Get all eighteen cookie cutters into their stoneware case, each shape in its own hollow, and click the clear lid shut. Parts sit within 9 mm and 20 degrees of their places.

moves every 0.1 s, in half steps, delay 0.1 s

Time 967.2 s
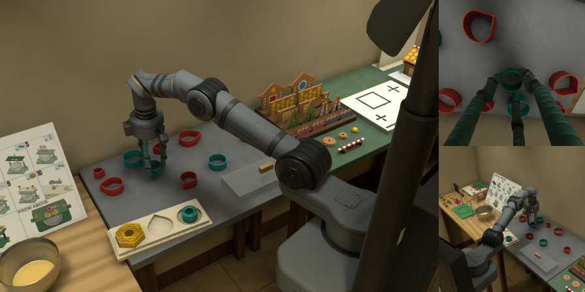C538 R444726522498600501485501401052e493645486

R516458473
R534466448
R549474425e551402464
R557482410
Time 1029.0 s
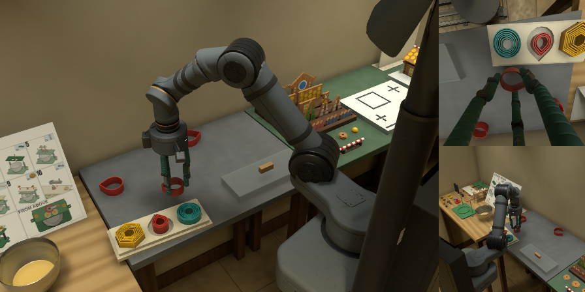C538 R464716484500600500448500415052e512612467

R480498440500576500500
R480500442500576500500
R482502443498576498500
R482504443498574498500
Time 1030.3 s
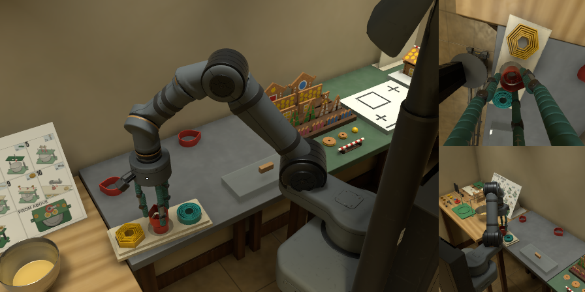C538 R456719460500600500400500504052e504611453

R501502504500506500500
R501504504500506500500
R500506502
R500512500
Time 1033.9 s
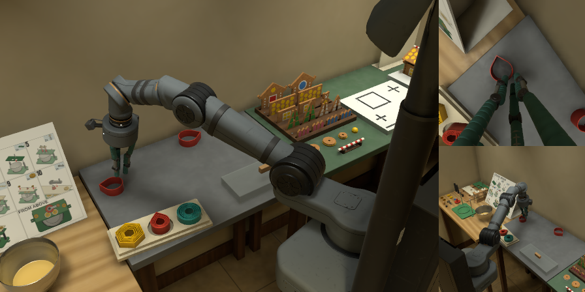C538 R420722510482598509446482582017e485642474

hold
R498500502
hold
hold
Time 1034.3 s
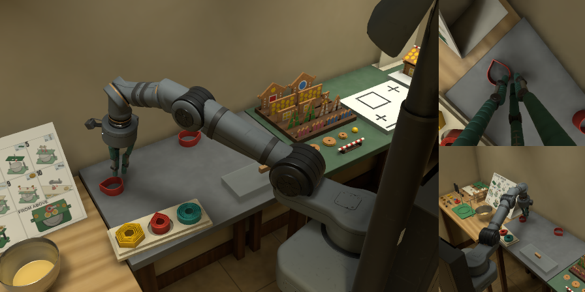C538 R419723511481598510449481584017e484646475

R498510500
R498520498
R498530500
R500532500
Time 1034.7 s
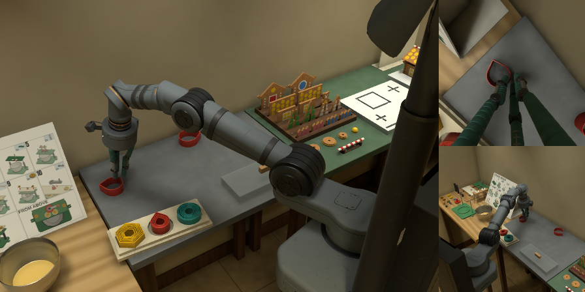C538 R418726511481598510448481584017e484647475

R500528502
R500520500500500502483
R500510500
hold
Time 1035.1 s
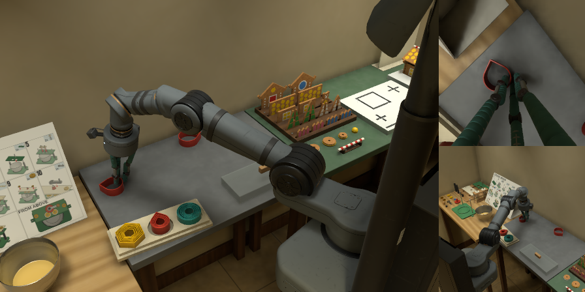C538 R418732511480597510449481584015e484648476

hold
hold
hold
hold
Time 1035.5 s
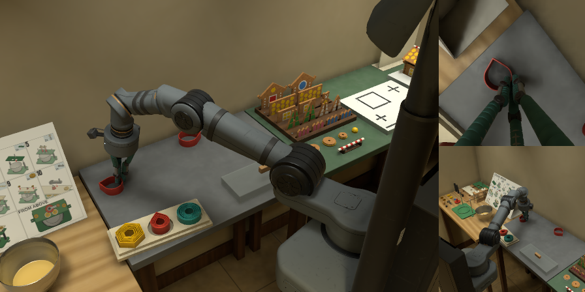C538 R418732511480597510449481584006e484648476

hold
hold
R500494500
R503490497
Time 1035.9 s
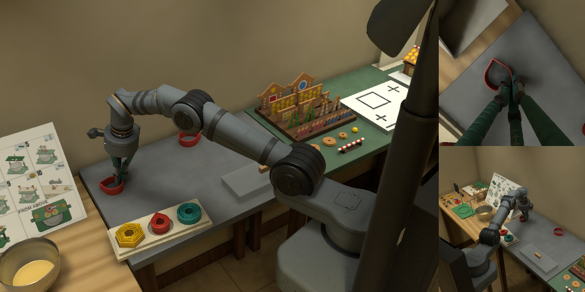C538 R418731511480597510449481584006e484648476

R517492479
R536498457e526428485
R555498438e536414477
R565498430500500498500e539422472
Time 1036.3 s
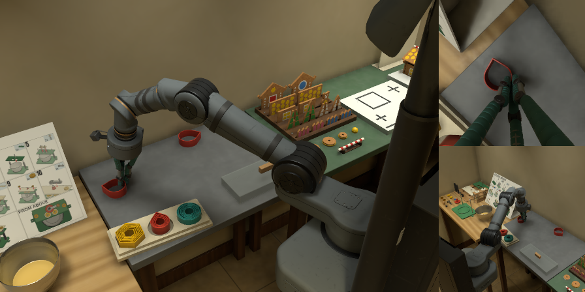C538 R425730503479597511449480583006e489634472

R557502439e530446474
R541504454e519466480
R522508476
R508510492498500498513
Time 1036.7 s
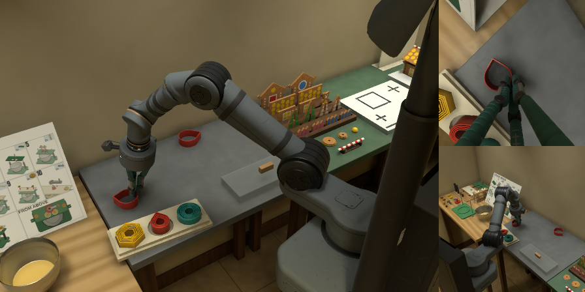C538 R433730493480597511448480583006e494625468

hold
R500504500
hold
hold
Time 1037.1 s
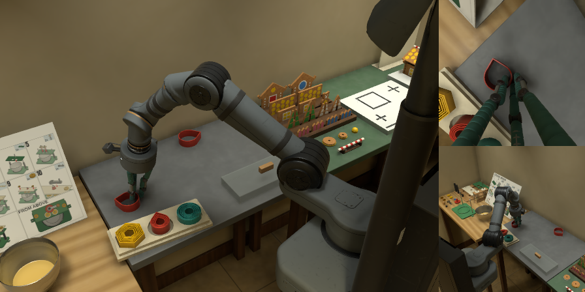C538 R434732493480597510448481583019e494626468

hold
R500498500
R500488500
R500478500
R500470500
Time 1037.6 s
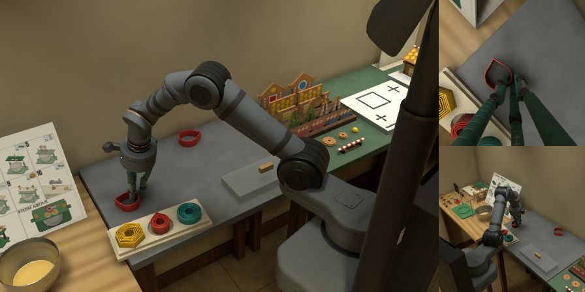C538 R434729493480597510448481583019e494625468

R500468498500498500503
R500476498502484498500
R500488498505466495506
R498496498508444492500
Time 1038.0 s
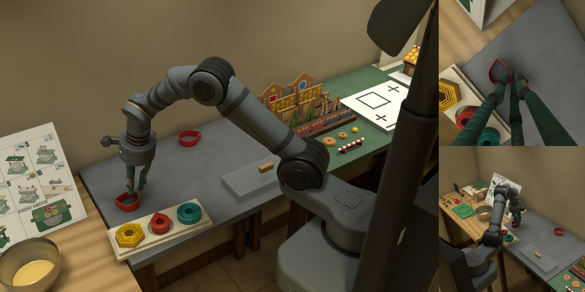C538 R434724493480598510438480576025e496623467

R497498495510430490504
R497498495513424489500
R497498495513422489505
R497498495510422490500
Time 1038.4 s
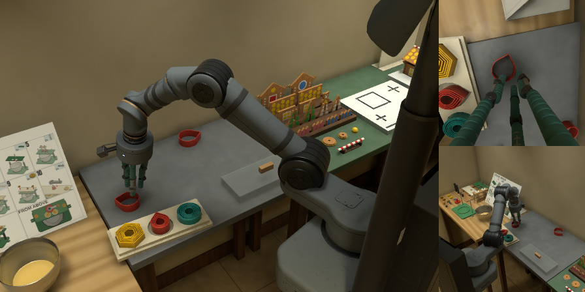C538 R433724492484598509406482530033e495625467

R498498498510422490505
R499498496510422492500
R495500493508420492505
R497500493508420490500
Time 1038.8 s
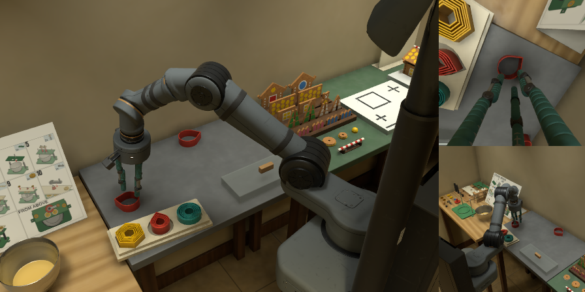C538 R433723491486599508403488479039e494626467

R497500497508420492506
R497498495508420492500
R499500496506422491505
R497500495506422493500
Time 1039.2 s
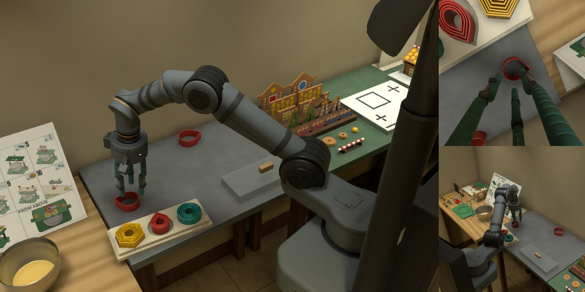C538 R432723490490599506436498423050e492629467

R497500497506420493505
R497500495506420493500
R497500495506420493506
R497500495504420493500
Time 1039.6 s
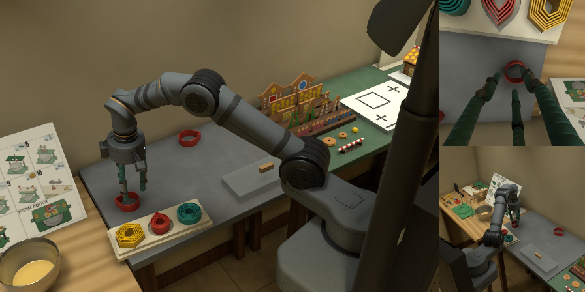C538 R432723489492600505491504401059e491631467

R497500495504420493505
R497500495503420495500
R497500495503420495505
R499500496501422494500
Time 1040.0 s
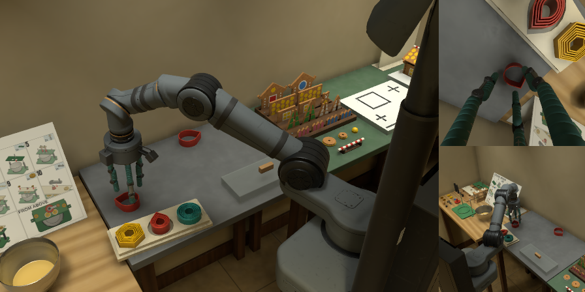C538 R431723488495600503549505413067e489633467

R497502495501422494500
R497502495501420496500
R497502493501420496500
R497502495499422496500
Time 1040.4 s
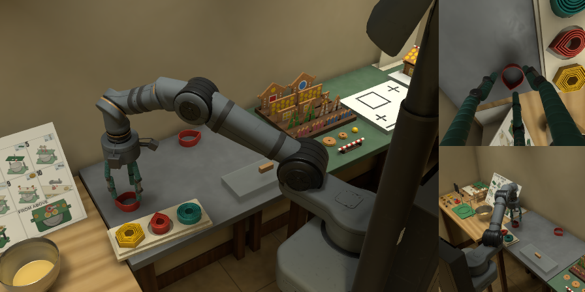C538 R431723487497600502586503448068e487635467

R497502497499426496500
R498504498498442498500
R499504496500460498500
R498500498500480500500
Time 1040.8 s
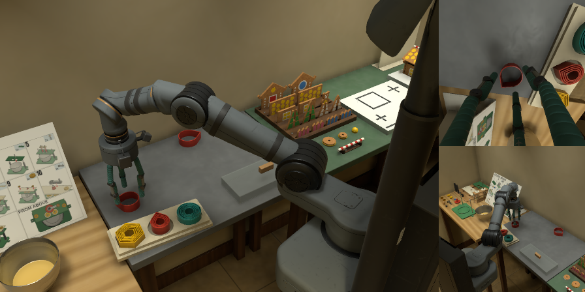C538 R430724486500600500600500494068e485638467

R498500500
hold
hold
R500502502500504500500
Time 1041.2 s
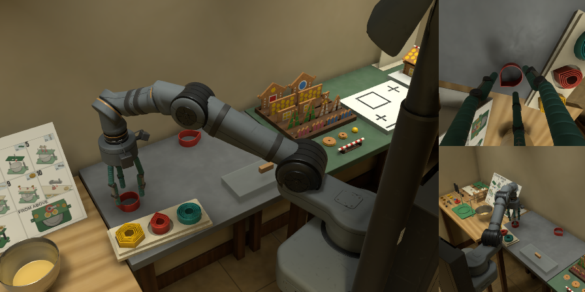C538 R430724486500600500600500500068e485639467

R500504502500508500500
R499508504500512500500
R499510506500512500500
R499512504500508500500
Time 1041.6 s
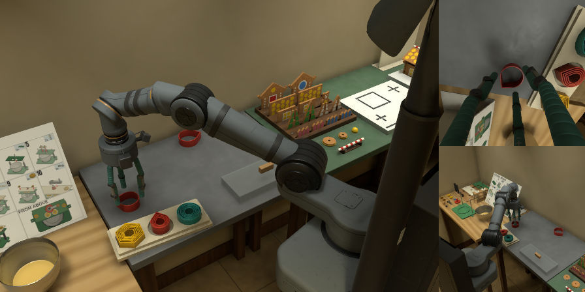C538 R430725487500600500600500493068e485639467

R500514502
R500518500
R500520500
R500518500
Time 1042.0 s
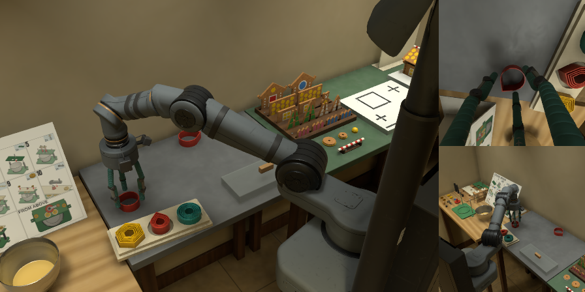C538 R430728487500600500600500491068e484641468

R500512500500500500490
R500506500
hold
hold
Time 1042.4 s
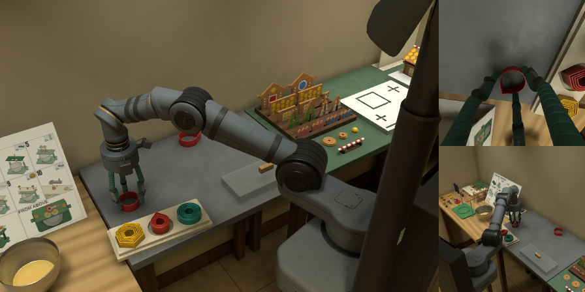C538 R430731487500600500600500491061e484642468

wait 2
R500498500
R500488500
R500474500
R500460500
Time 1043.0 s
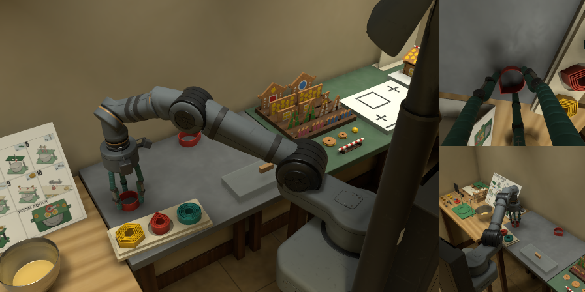C538 R430729487500600500600500491060e484641468

R505452497500504500500
R518456482500522498500
R537464463500544498500
R551474448500560500500
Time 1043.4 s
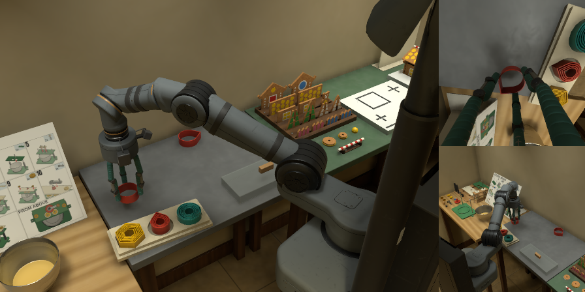C538 R432720484500600500598500480060e488632465

R561482440500570500500e554438477
R565488439498576498500
R565494439498578498500
R561500438498576498500
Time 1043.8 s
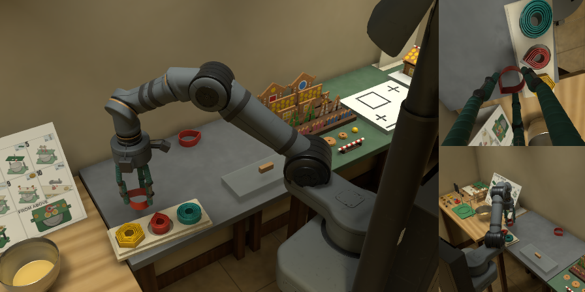C538 R445716472499600501574501433060e500619460

R556506441498570498500
R544512457498554498500
R531516472498536498500
R515512487498518498500
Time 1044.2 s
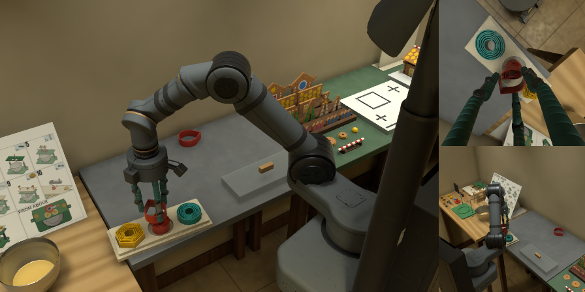C538 R456718461499600501538501407060e506613455

hold
hold
hold
R498502502500502500500
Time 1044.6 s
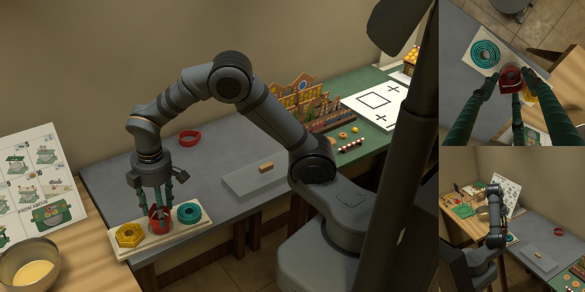C538 R457719460500600500533500406060e506614455

R497502503500504500500
R499502506500506500500
R499502506500508500500
R499504504
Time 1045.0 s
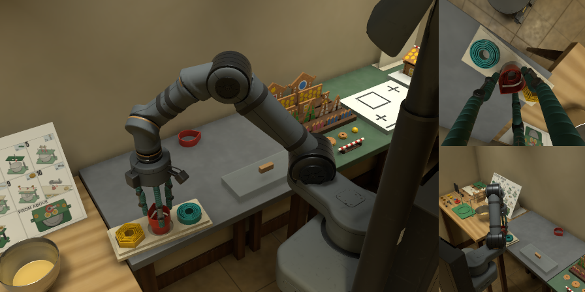C538 R456719460500600500531500405060e506614455

R500508500
R500512500
R500514500
R500518500
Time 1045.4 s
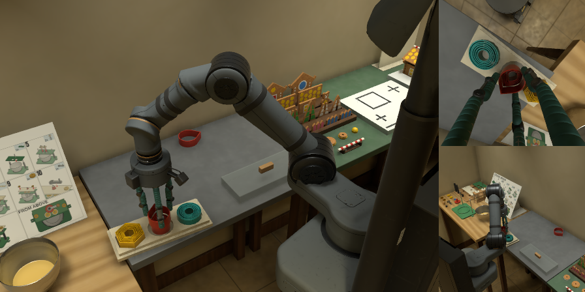C538 R456721461500600500528500404060e505615456

R500520500
R500512498502498500500
R500504498502496500500
R501500496500494500500
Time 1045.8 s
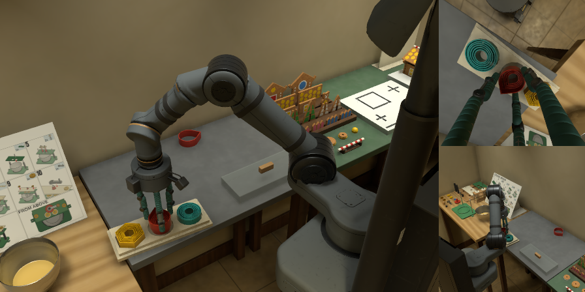C538 R456725461500600501529500404060e504616456

R501500494500492500500
R499500496500492500500
R499498496
R500498500
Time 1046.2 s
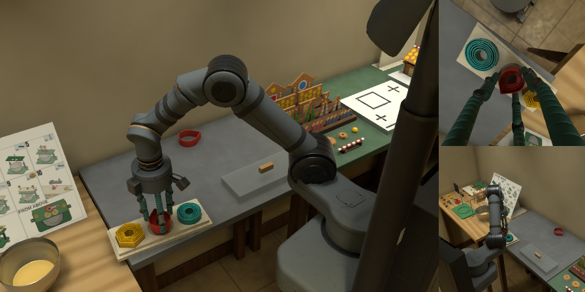C538 R456725460500600501534501406060e504616455

R500500502500502500500
R500508502
R500516500
R500518500
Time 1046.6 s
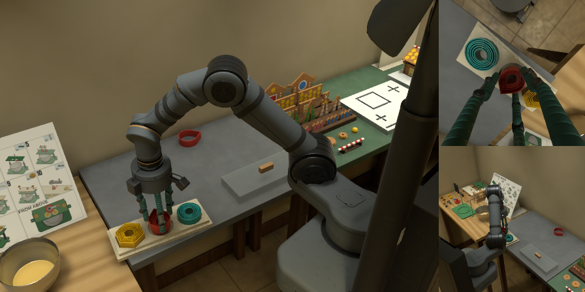C538 R456725460500600501534501406060e503616455

R502514500
hold
hold
hold
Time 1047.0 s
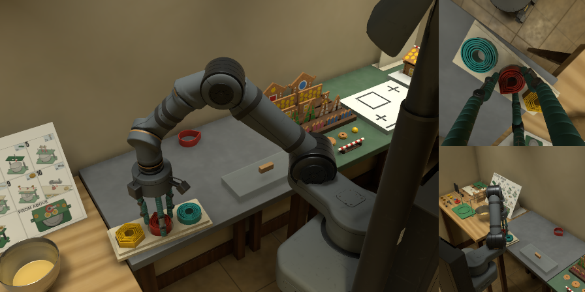C538 R456728460500600501533501406060e502617455

R498500500500500500509
hold
hold
hold
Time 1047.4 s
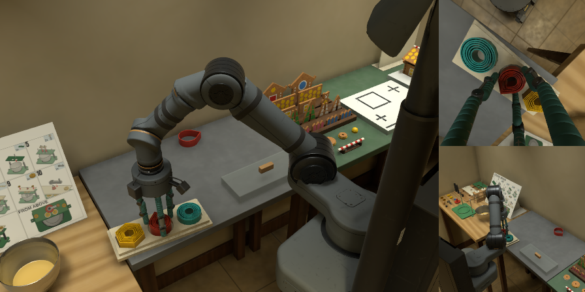C538 R456728460500600501533501406067e502617455

hold
R500492500
R500482500
R500474500
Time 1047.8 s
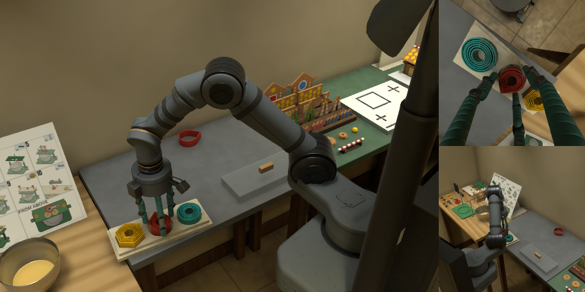C538 R456726460500600501533501406070e503617455

R501472504500502500496
R500474527
R502478556502504502488
R505484589503506503500
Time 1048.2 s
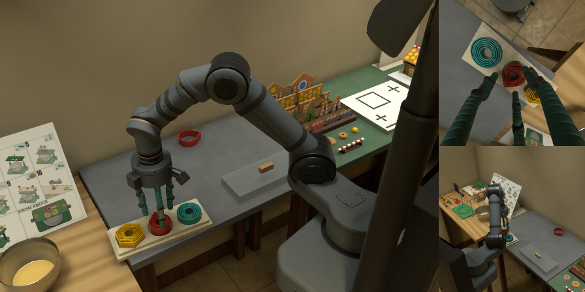C538 R456720466499600501532502405062e506614458

R505490608505508505487
R505494618507508506500
R504496620507508506488
R504498620507508506500
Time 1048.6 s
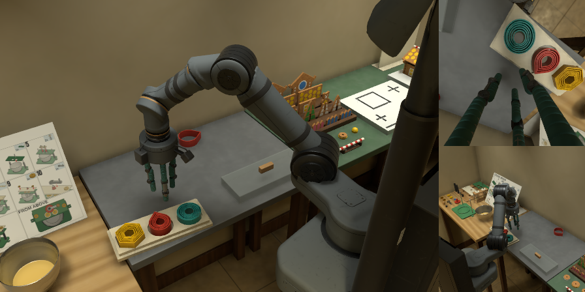C538 R457719487496600505527506404048e509615466

R506500620507508506488
R504500620507508506500
R504500622507508506487
R504502620507508506500
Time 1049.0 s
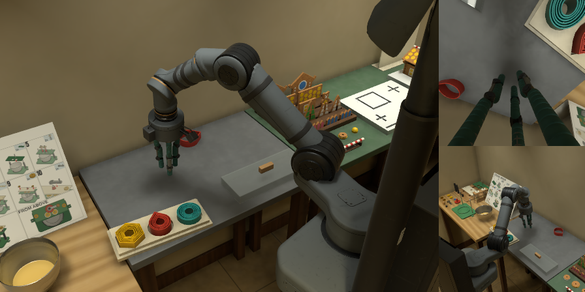C538 R459718516493599510520511403030e511621482

R504504620507508506488
R504506620507508508500
R502506619507506508495
R503508615507506508500
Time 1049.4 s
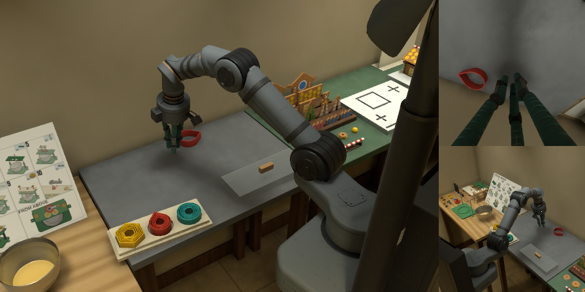C538 R460720542490598514514515402017e511631494

R503512607507508506500
R502516582507506506500
R498516553
R496508526
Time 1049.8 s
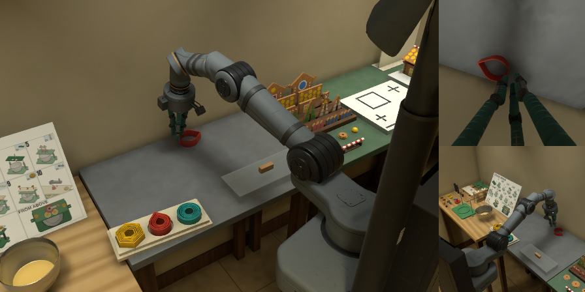C538 R462723560487598517510519402017e510645503

hold
R498498502502502500500
hold
hold
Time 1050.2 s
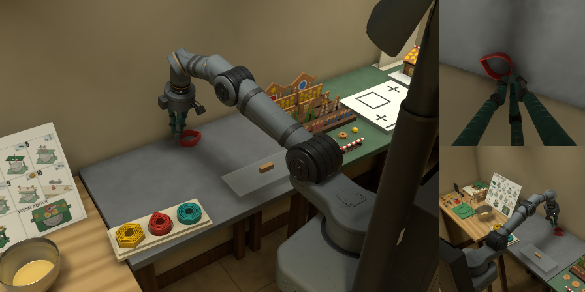C538 R461723561487597518509519402017e510646504

R504508501
R506516499498500498500
R507518497
R500520498
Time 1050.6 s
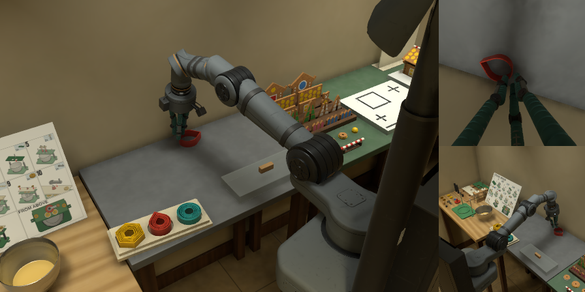C538 R462725561488598517509519402017e510647504

R500522500
R500526500
R500524500
R500516500500500500483
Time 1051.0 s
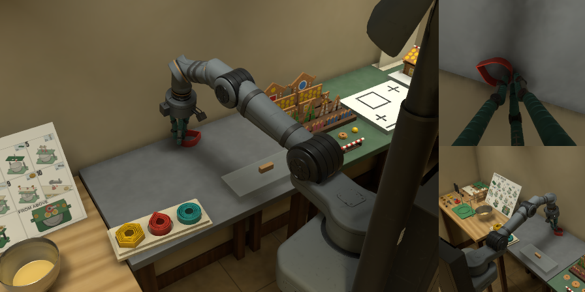C538 R462730561488598517509519402017e510648504

R500506500
R500502500
hold
hold
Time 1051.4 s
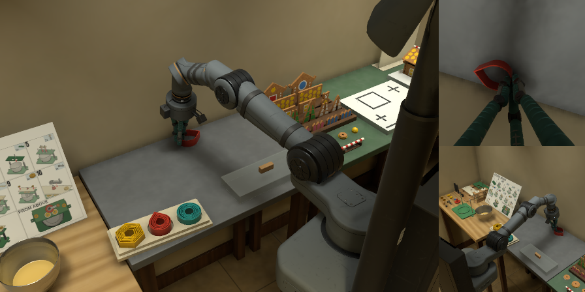C538 R462731561488598518509519402007e510649505

hold
hold
hold
hold
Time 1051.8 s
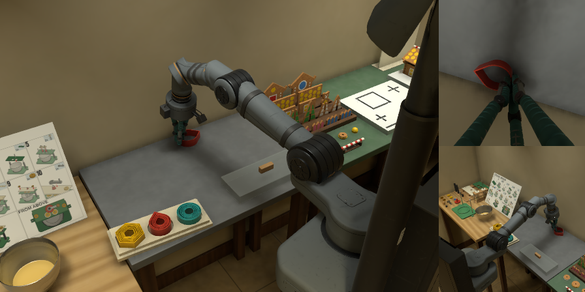C538 R462731561488598518509519402006e510649504

R500496500
R501490496
R504490474
R510496447
R515500421
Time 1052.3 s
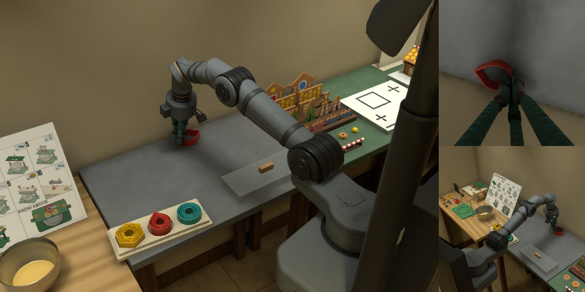C538 R462730557488598518509519402006e511641502

R518500410e521432460
R516500420
R515502444
R508508471
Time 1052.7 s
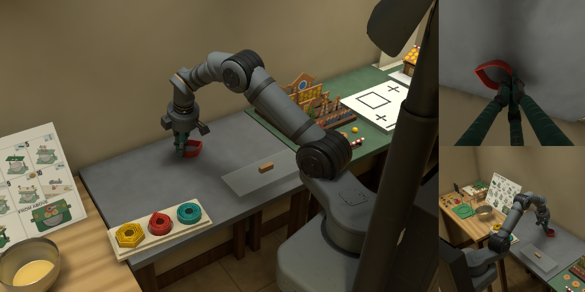C538 R465730542487597519509520402006e515630495

R502512490498500500513
hold
hold
hold
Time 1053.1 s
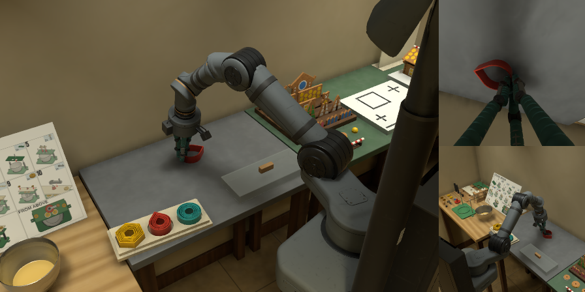C538 R466731538487598518509519402014e515629494

R500498500
R500490500
R500480500
R500470498
